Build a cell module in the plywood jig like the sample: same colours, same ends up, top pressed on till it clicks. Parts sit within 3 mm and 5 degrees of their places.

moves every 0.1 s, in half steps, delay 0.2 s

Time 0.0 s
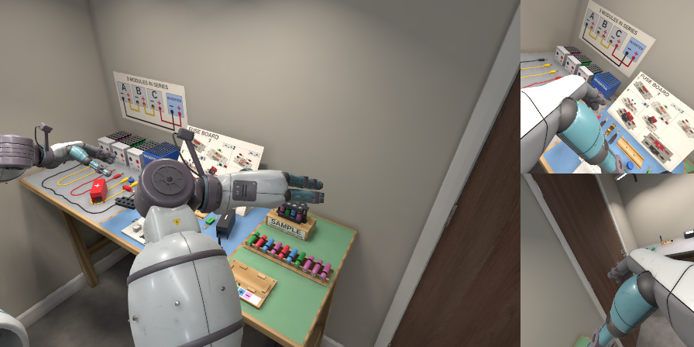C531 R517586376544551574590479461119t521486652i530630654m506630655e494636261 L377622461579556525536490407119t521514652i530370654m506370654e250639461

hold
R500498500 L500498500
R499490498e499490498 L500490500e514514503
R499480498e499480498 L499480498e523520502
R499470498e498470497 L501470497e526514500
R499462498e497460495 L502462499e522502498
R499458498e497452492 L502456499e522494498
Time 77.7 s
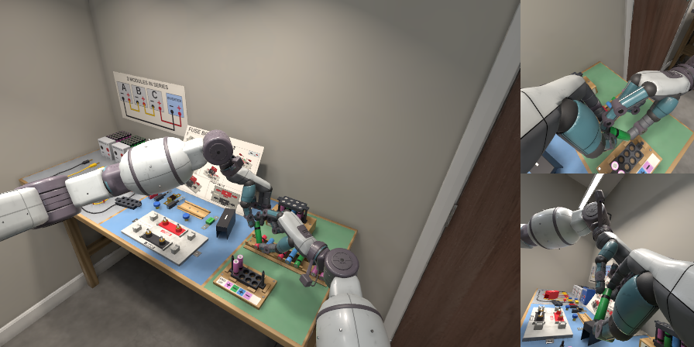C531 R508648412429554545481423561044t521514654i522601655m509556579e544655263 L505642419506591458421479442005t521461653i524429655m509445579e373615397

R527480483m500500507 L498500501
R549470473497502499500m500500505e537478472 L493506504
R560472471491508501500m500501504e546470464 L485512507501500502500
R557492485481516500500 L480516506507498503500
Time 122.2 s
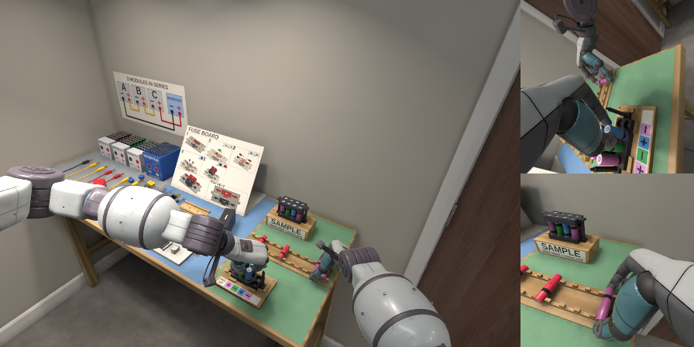C531 R557688415460589522550501586040t521515653i522595654m509556578e572617267 L501672399497593536403506477004t522460653i524427654m509445579e365609398

R515436486503496501500 Li500499500
R505420482510490501500 Lt500501500
R484428486519484500500 Li500499500
R459452491526478500500e512494466 Lt501501500i500499500
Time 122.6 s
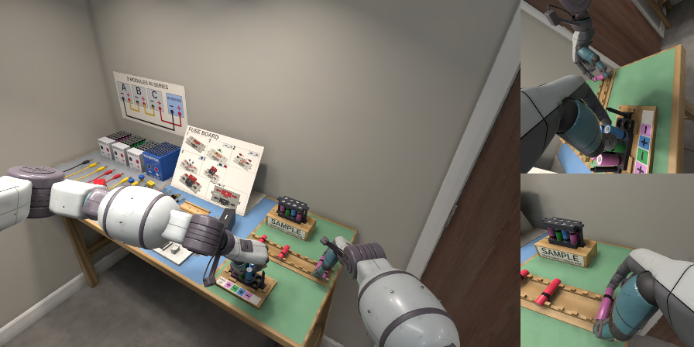C531 R559679413460589523549500587040t521515653i522595654m509556578e576613263 L501672399497593536403506477006t521462653i524425655m509445579e365609398

R440468496529474501500 Lt500505500i499494500m500500502
R438468499531472499500 L501498502t500510500i498489500m500501506
R436472500532472501500 L501484502t500511500i498487500m500501505
R440474498530472502500 L499466503498500501500t500507500i499491500m500501509
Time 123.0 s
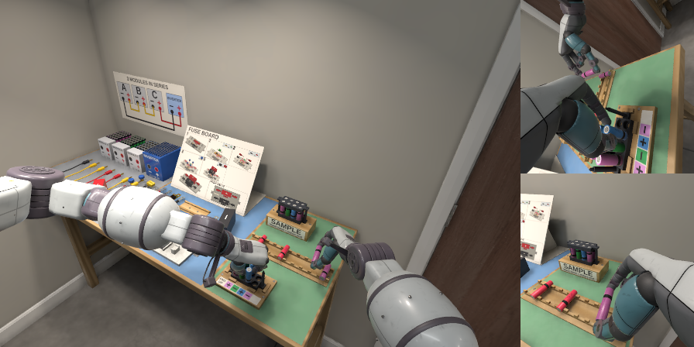C531 R550668412456584532535483592040t521515653i522595654m509556578e577613257 L501672399497593536403506477011t522464653i524422655m509445580e365609398

R441474497530472502500 L494444516492496498500m500500505
R441470500531472499500 L489434531485492498500m500500507
R438476499531474499500 L480440551475486497500m500500503
R436474500530472502500 L476454563467482497500m500500503e469460508
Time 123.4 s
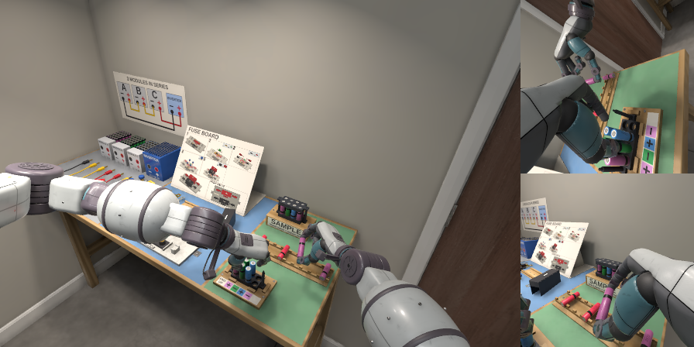C531 R538662412449576539516463592040t521515653i522595654m509556578e575619255 L500664400497594533403505475024t521473653i522411655m509446588e363604400

R439476501530472502500 L473462569465480497500m500500502e468464506
R440474503532472501500 L474462571465480497500e472470504
R441474500532474501500 L474464571465480497500e475476502
R441474500532474501500 L473464569465480497500
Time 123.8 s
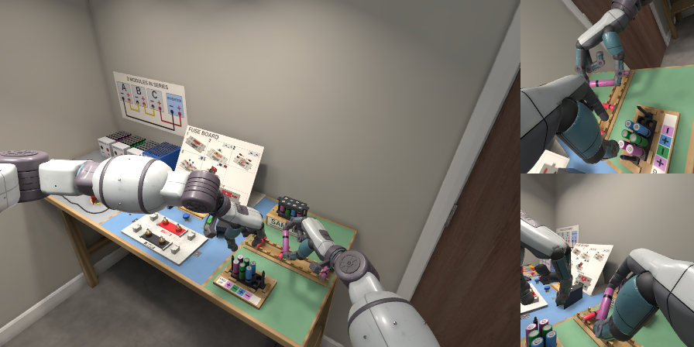C531 R526656412442569544501447585040t521515653i522595654m509556578e567632255 L496655410496599514406501465025t521473653i522411655m509446592e358598401

R443474501529474501500 L472464568466480495500
R449480502524476501500 L473464569466478495500
R461484501519482500500 L473464569465478497500
R474490500512488500500 L479464563465480497500
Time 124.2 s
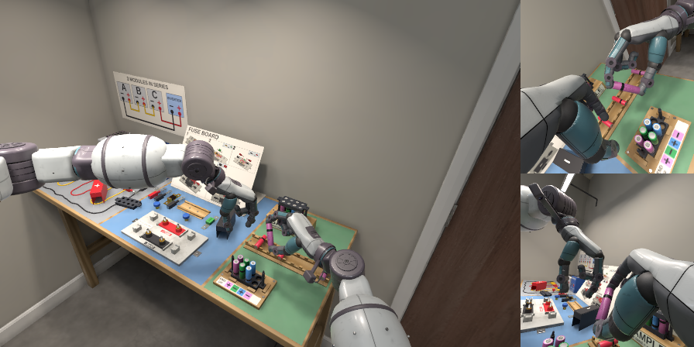C531 R514650412434559546487430570040t521515653i522595654m509556578e555646259 L491648423499599489412493453025t521473653i522411655m509446592e354594401

R488496500506494501500 L504464540469482496500
L534466509473484496500
L562476475485490498500e549494509
L571486455e550494508
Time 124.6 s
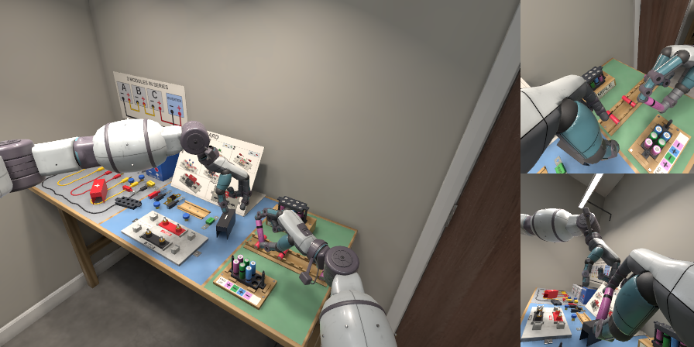C531 R508647413429554546480423561040t521515653i522595654m509556578e549651263 L487640435505593465419483444025t521473653i522411655m509446592e355592402

L559490455e542496506
Rt502513499 L538496466e528500503
L518498484e514500503
hold
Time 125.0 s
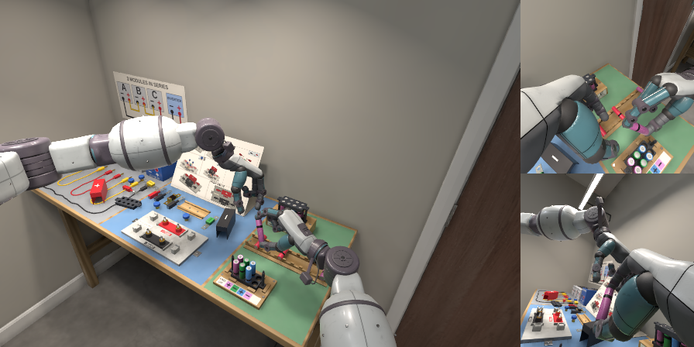C531 R508647412429554545481423561040t521515653i522595654m509556578e549651263 L501636427507591458422479442025t521473653i522411655m509446592e366592403

hold
R500498500
hold
hold
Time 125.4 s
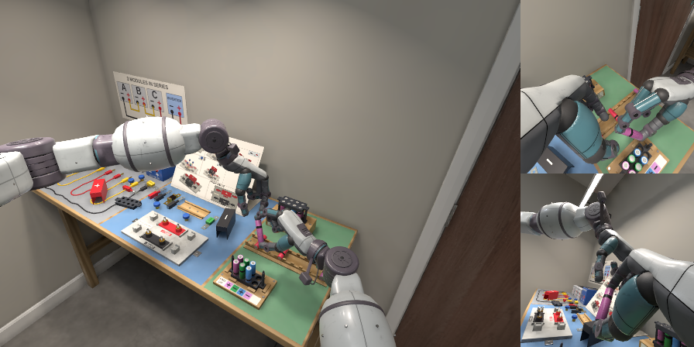C531 R508647413429554545481423561040t522515653i522595654m509556578e549651263 L502636425507591459422480441025t521473653i522411655m509446592e366592404

L506504491t500497500i500503500
L511510484498502501500t500495500i500504500
L516518473499502503500i500504500
L517520470499502503500t500496500i501505500
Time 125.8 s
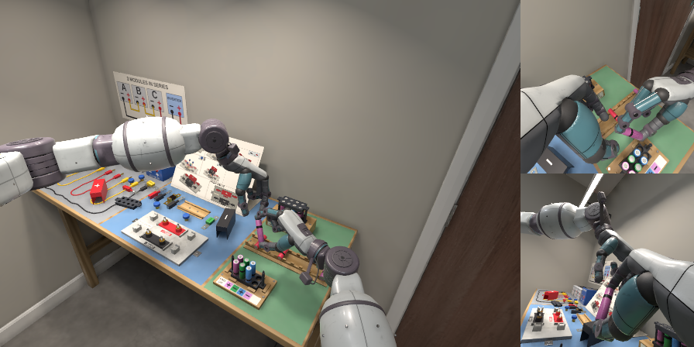C531 R508647412429554545481423561040t522515653i522595654m509556578e549651263 L502636425508591459422480441024t521473653i522411655m509446592e366592404

L514520474t500496500i501505500
L508516483
L502510492t500496500i500504500
Lt500496500i500504500
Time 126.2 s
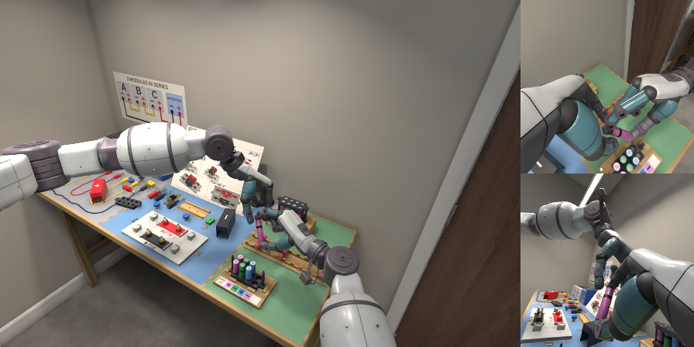C531 R508647412429554545481423561040t522515653i522595654m509556578e549651263 L506639420506591458421478443016t522467653i523417655m509446592e369594403

Li500504500
Lt500496500i501504500
Lt500496500i501504500
Lt499496500i500504500
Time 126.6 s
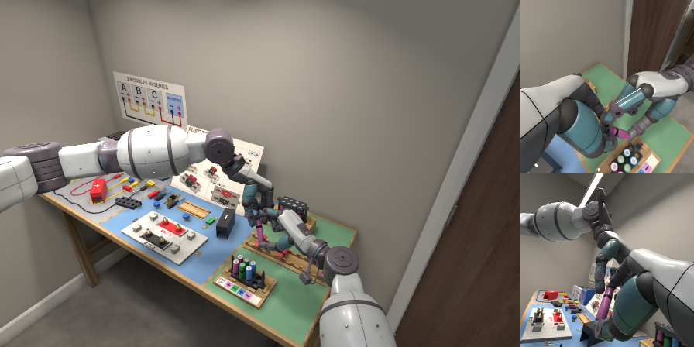C531 R508647413429554545481423561040t522515653i522595654m509556578e549651263 L506641419506591458421478443009t522463653i523421655m509446593e369594403

Lt499501500i500504500
Lt500499500i499500500
Lt501494499i501504499m500500499
Lt501489497i501508497m500500496
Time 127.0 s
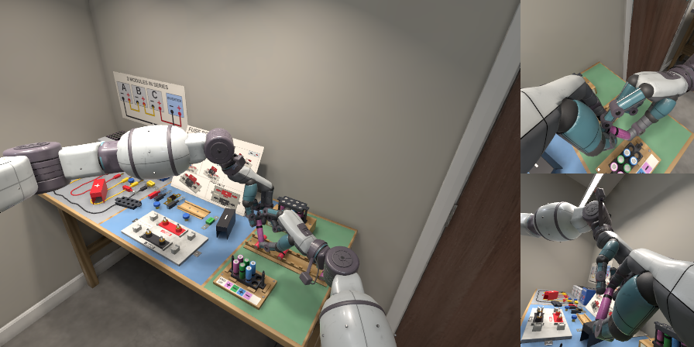C531 R508647412429554545481423561040t522515653i522595654m509556578e549651263 L506641419506591458421478443005t521461654i524425655m509446592e369594403

Lt501487496i502511496
Lm500500496
Rt500510499i501491499 Lt501488497i502511497m500500496
Rt500503500i500497500 L500502500m500500496
R499502498t500499500i500501500 Lm500500496
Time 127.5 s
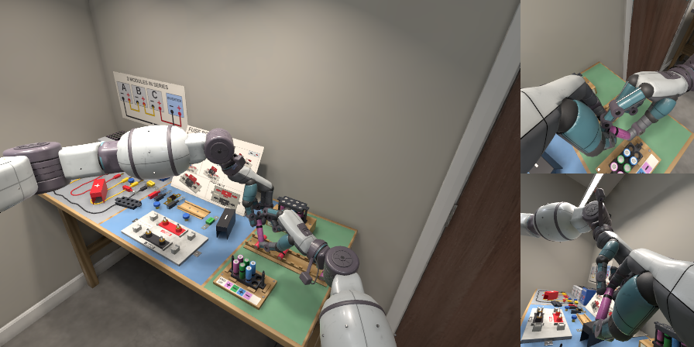C531 R508647413429554545481423561040t522515653i522595654m509556578e549651263 L506641418506591458421478443003t522459653i524426654m509446587e369594403

L501502497m500500496
R501502497t500499500i500501500 L501502497
R501502497i500501500 L501502497m500500496
Rt500497500i500503500 L501502497
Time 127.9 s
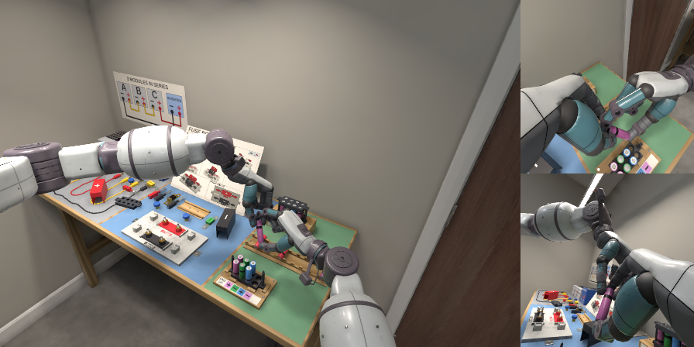C531 R508648412429554545481423561043t522513653i521597654m509556578e549651263 L506641418506591458421478443003t521459653i524426655m509446583e369595403

R499502498t500494500i500509500m500499504 L501502497
R502500496t500491500i500511500m500498509 Lm500498498
R512494490t500494500i500510500m500498509 L499502498
R527482483i500505500m500499509e521484484
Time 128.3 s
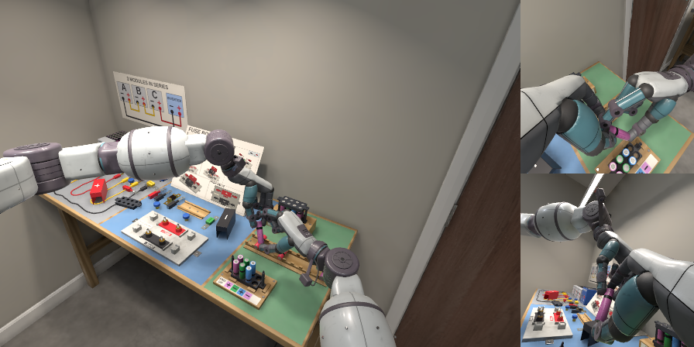C531 R508648412429554545481423561052t522508653i521605655m509555582e549651262 L506642418506591458421478443003t521459653i524426655m509445579e369595403

R549472473497502499500t499500500m500500506 L493506504
R566470470493506500500t500501500 L487510509503500501500
R568492476484514501500m500501502 L482516505507498503500
R562514489477520501500 L485516498512498504500
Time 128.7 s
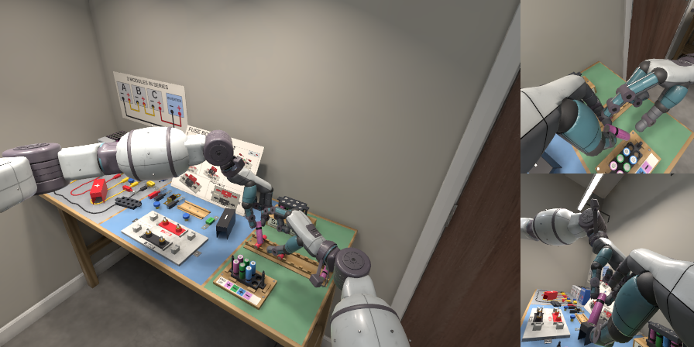C531 R515644408430555546481424562057t521505653i521610655m509554591e553648259 L505642418506591458421478443004t521459653i524426655m509444578e369595403

R560526497471524499500m500500501e549452466 L495512489518496505500
R558530501471526499500e552444469 L504508481521496508500
R558530501471526499500e549438473 L509506473525494510500
R557532499471526499500e546436480 L511506472525494510500
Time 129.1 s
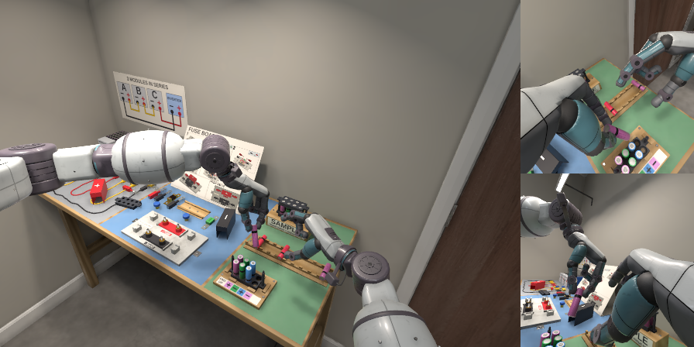C531 R528647406436562545491436576056t522506653i521610655m509554593e561641251 L503646418504594467423482439004t521459653i524426655m509444578e366595403

R555530500473526498500e548430486 L511508472525494510500
R553534502473526498500e545424493 L509510470525496510500e528488506
R556532502471526499500 L508508471525494510500
R559528503471526499500 L510504475525494510500
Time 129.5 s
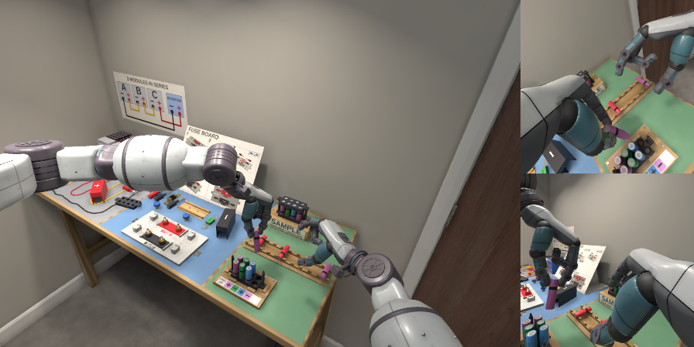C531 R541655406445572542508455589056t522506653i521610655m509554593e573624247 L505648412497599487427489432004t521459653i524426655m509444578e371593404

R556532502471526499500 L511510472525494510500
R556534502471526499500 L511512472525496510500
R556528502471526499500 L510506475525494510500t503488497
R556530502471526499500 L508506476525494510500
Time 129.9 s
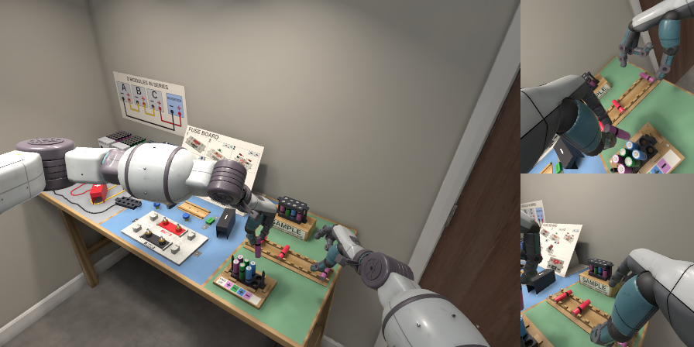C531 R551662406451579537523471593056t522506653i521610655m509554593e578614249 L506649408492600502431496428004t521459653i524426655m509444578e376592404

R557532504471526499500 L507510477521496508500
R555534505471526499500 L507512481516498506500
R548538505475524497500 L505516490510498505500
R538542504479520497500 L502516496
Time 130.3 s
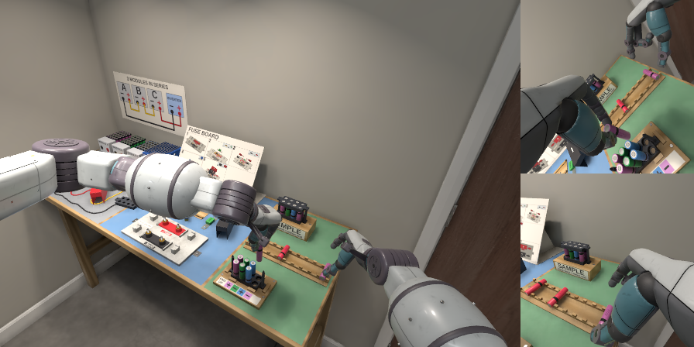C531 R564668406456585528540490591056t522506653i521610655m509554593e580607253 L507651404486597518433504426004t522459653i524426655m509444578e384592404

R524544501487512499500e495502522 L499512498
R508536502494504499500 L499504498
R500522500
R500508500
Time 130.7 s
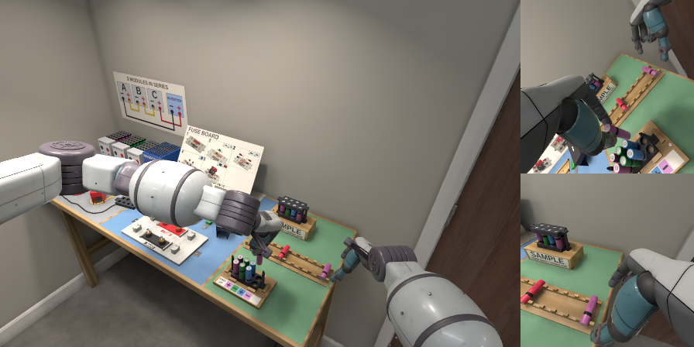C531 R571677407460589522550501586056t522506653i521610655m509554593e579607258 L508653403484597521434505425004t522459653i524426655m509444578e387593404

L500500500
hold
R498502501t500501500i500498500 L500502500
R490508506t499500500i500499500 L501512502e504500500
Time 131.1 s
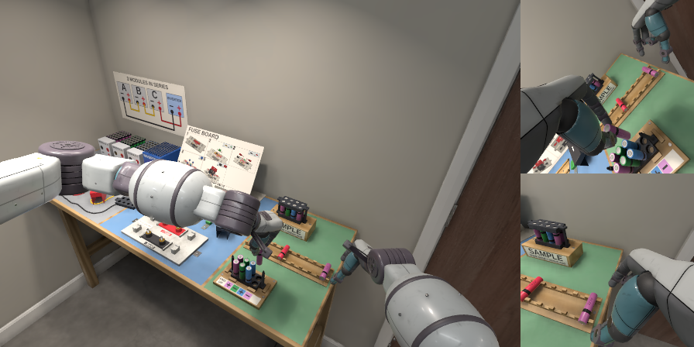C531 R571679407460589522550501586056t522506653i521610655m509554593e579607259 L508653403484597521434505425004t522459653i524426655m509444578e387593404

R480518513498500501500t500504500i500496500m500500499 L503524501e504506500
R470528519t500501500i500499500m500500501 L503538501e502514496
R465536523t501500500m500500501 L503544501
R472532520500502500500t500504500i500495500m500500499 L501544502
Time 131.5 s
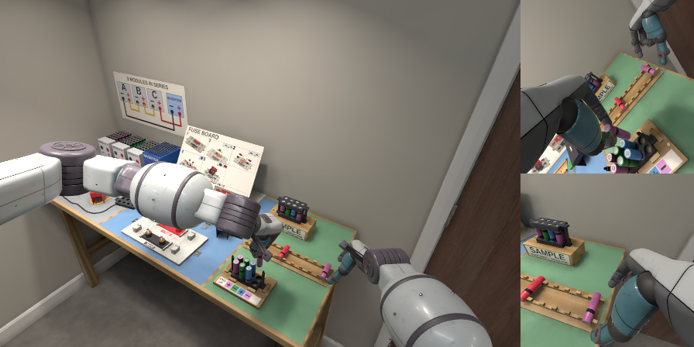C531 R568681408460589521550502586053t521507653i521608655m509554592e578608260 L508657403484597521434505425004t522459653i524426655m509444578e388594403

R483528511t500501500i500499500m500500499 L499544498
R494514502t500502500i500498500 L497540499
Ri500502500m500500501 L500528500499500498500
R500500500i500501500 L500514500
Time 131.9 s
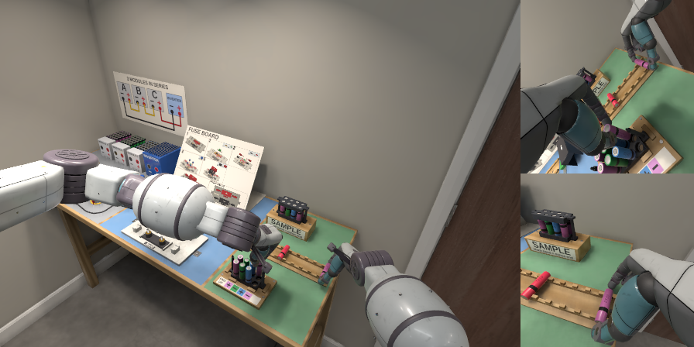C531 R563688412460589521551502586050t522509653i521605655m509554592e575612265 L508666403484597521434505425004t522459653i524426655m509444578e388599402

L499506498
hold
hold
Rt499501500i500499500 L500500500
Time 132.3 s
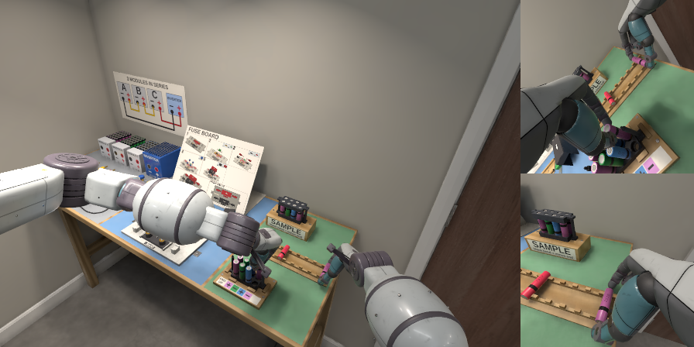C531 R563688412460589521551502586050t522510653i521606655m509554593e575613265 L508669403485597520434505425004t522459653i524426655m509444578e388601401

Rt499505500i500495500 L500502500498500501500
L500506500
Rt500504500i500495500 L501508502
Rt500504500i500495500 L501508502e504498502
Rt500504500i500495500 L500506500
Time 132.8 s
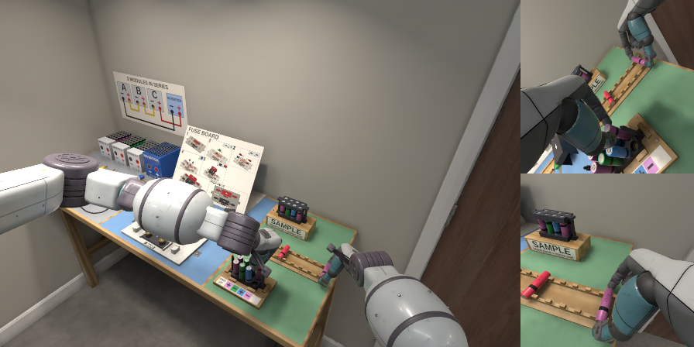C531 R563688411460589521551502586045t521513653i521602655m509554593e575613265 L508669403484597519434504425004t522459653i524426655m509444578e388601401

Ri500495500 L500504500
Rt500501500i500498500
Rt501506500i501494500m500500498
Rt501510499i501490499m500499496
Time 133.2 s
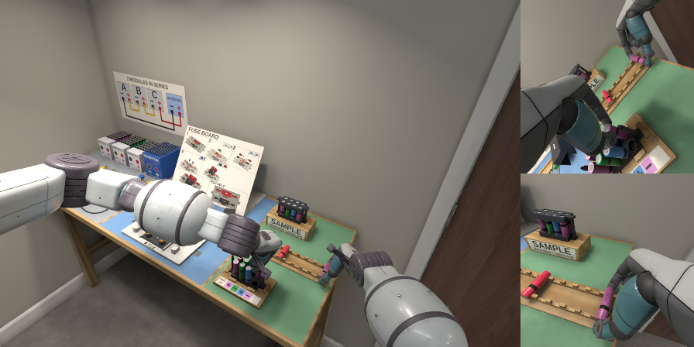C531 R563688412460589521551502586040t521516653i521598655m509554593e575613265 L508671403484597519434504425004t522459653i524426655m509444578e388601402

Rt501512499i501489499
Rt501513499i502487499m500500496 L500506500
Rm500500496 L500510500
Rm500500496 L500512500
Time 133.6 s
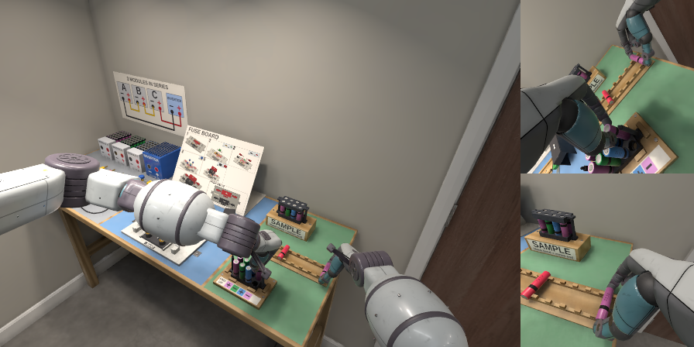C531 R563688412460589521551502586038t521517653i521597655m509554590e575613265 L508671403484597519434504425004t522459653i524426655m509444578e388601402

Rm500500496 L500510500
hold
Ri501488498m500500496
hold
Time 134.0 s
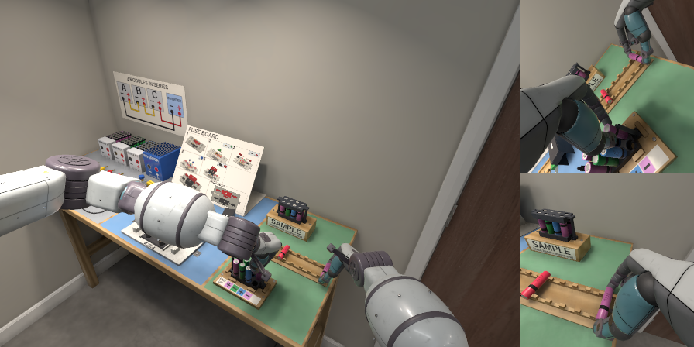C531 R563687411460589521551502586038t521517653i522597655m509554584e575613265 L508673403484597519434504425004t522459653i524426655m509444578e388602401

R500500500m500500496
hold
Rm500501498
hold
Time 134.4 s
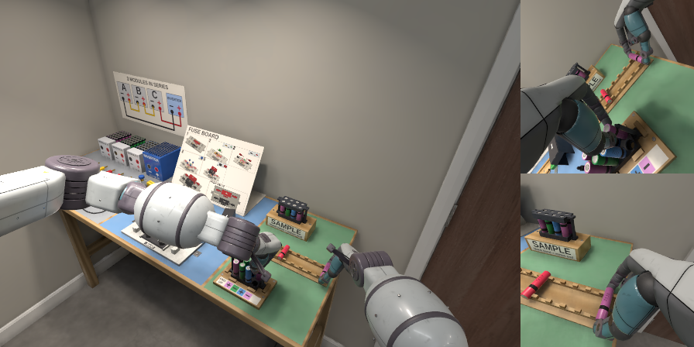C531 R563688411460589521551502586038t521516653i522597654m509554580e575613265 L508673403484597519434504425004t522459653i524426655m509444578e388603401

hold
hold
L500500500
hold
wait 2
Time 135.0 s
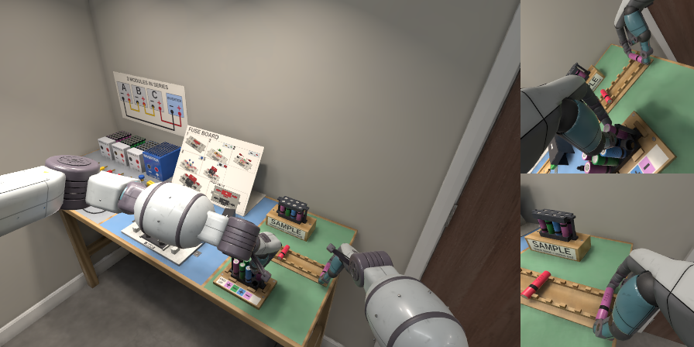C531 R563688411460589521551502586039t521516653i522597654m509555579e575613265 L508673403484597519434504425004t522459653i524426655m509444578e388603401

R500482500 Lt502489497i501510497
R500462500 Lt501495499i501504499
R494434502499504506500 Lt500501500i500499500
R484424501498508511500
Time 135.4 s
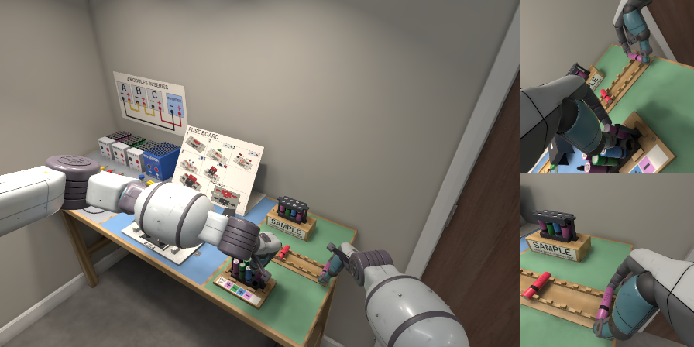C531 R563684411460589522551502586039t521516653i522597654m509555579e576612264 L508673403484597519434504425004t522459653i524426655m509444578e388602401

R469438503493514519500 Lt500501500
R459462503490520525500e503490508 L500502500t500501500i500499500
R454478506489524528500e499496510 Lt501502500i500498500
R457480506489524528500 L501498502t500506500i499494500m500501502
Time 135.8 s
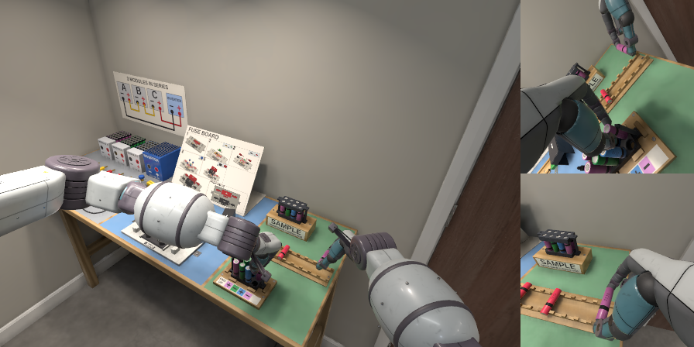C531 R557672412452585522558512580039t521516653i522597654m509555579e577608264 L508673403484597519434504425007t522461653i524424655m509444578e388603401

R454482506489524528500 L500490500t500509500i499491500m500501507
R454484503489524528500 L500482500t499510500i498489500
R453484501489524528500 L498470501t500508500m500500507
R454482503491524530500 L497458502t500504500i499495500m499500507
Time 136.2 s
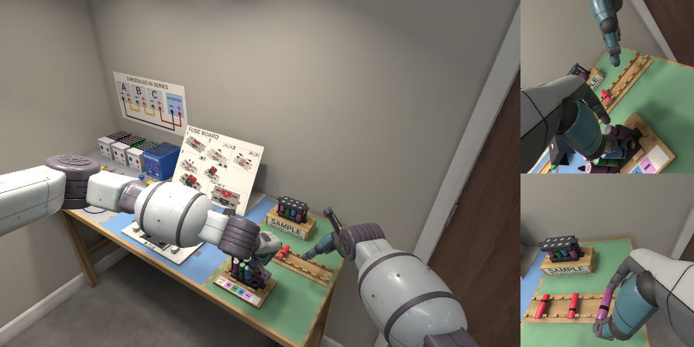C531 R548668413440576526567530567039t521516653i522597654m509555579e576609266 L508671403484597519434504425019t522469654i523416655m509445584e388602401

R454482503491524530500 L491448508501500494500m499500506
R453484501489522528500 L482446516502500489500m500501504e460474509
R452484502489522528500 L470446527505502482500m500500502e437474509
R450484503489524528500 L462446534506502480500m500500502
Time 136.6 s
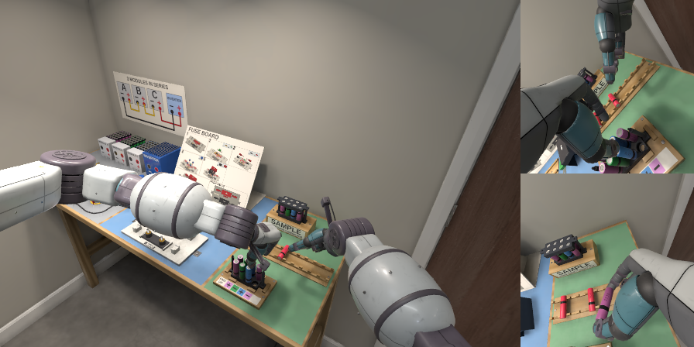C531 R539664414431565532570547554039t521516653i522597654m509555579e575611267 L507663404487597520434506425025t521473653i522410655m508445591e386599402

R450486503489524528500e494506509 L457452537507504477500
R453480504489524528500 L458450539505504475500
R454480503489524528500 L458450539505504475500
R452488500489524528500 L460454538505502475500
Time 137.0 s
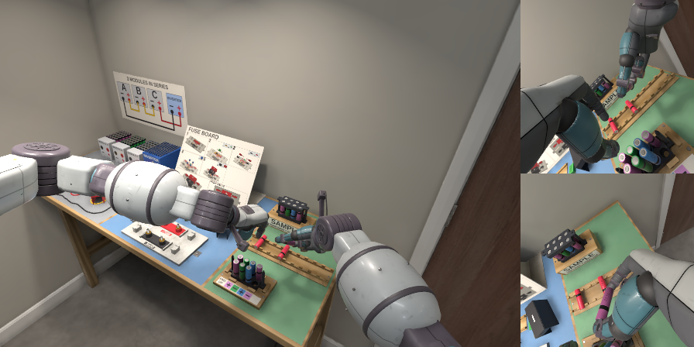C531 R529660415426554540567564538039t521516653i522597654m509555579e574613268 L500652411502597525434520427025t521473653i522410655m508446593e371595404

R451486501491524530500 L464454537505502475500
R452482502491522530500 L471452533505504475500e428490487
R456484502491520527500 L492460517507504477500e456494490
R461488501492518521500 L515468502506502480500
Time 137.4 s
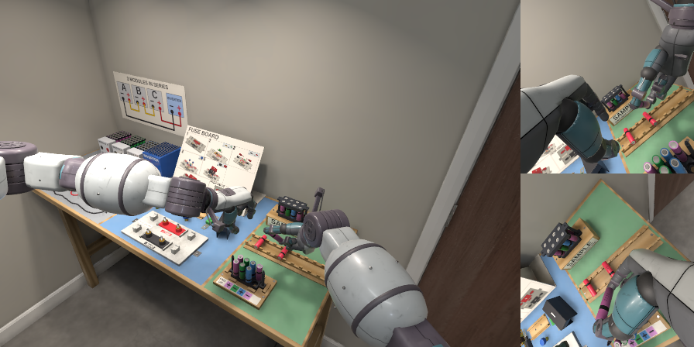C531 R518655415424540551556580520039t521516653i522597654m509555579e572616270 L493640420521593529438535430025t521473653i522410655m508446593e349593400

R471486502495514518500 L536480489
R481494500496510512500 L539496482
R493500500497506507500 L532504484502500499500
L521502489
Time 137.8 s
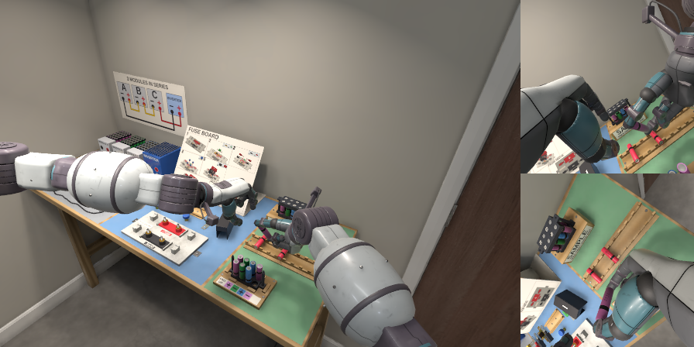C531 R511653416425533558547588511039t521516653i522597654m509555579e570619271 L498636419529590531441543432025t521473653i522410655m508446593e351594400

L508500495
hold
hold
hold
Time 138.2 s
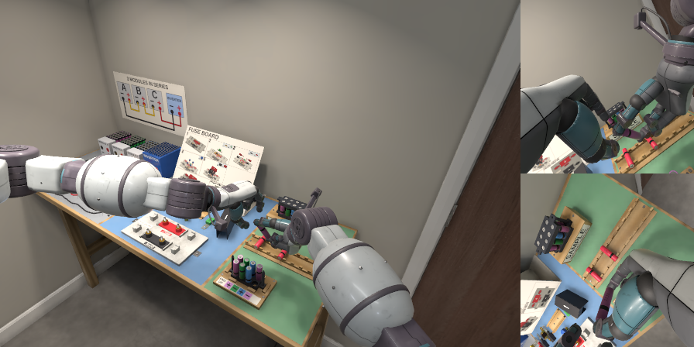C531 R511653416426532558546588510039t521516653i522597654m509555579e570619271 L501636417530590532441544432025t521473653i522410655m508446593e354596401

R500500500
L503502501t500498500i500503500
L512512500497502499500t500494500i501506500
L521524499496502498500i501506500
L523532499t500495500i501506500e521516499
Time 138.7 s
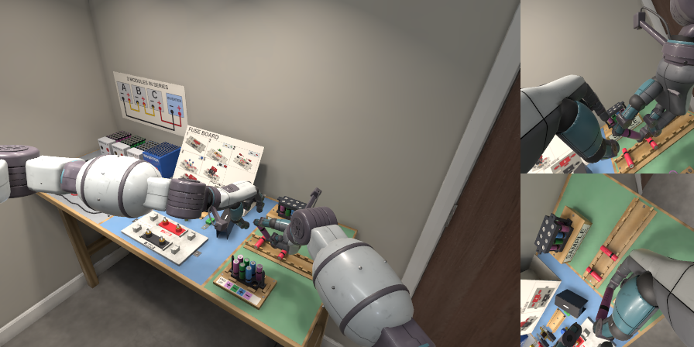C531 R511653416425532558546588510039t521516653i522597654m509555579e570619271 L501636417530590531441544432024t522473653i522412655m508446593e354596401

L522532500499500498500t500495500i500506500e519514500
L514518500t500495500i500506500
L504510500i500506500
Lt500495500i501506500
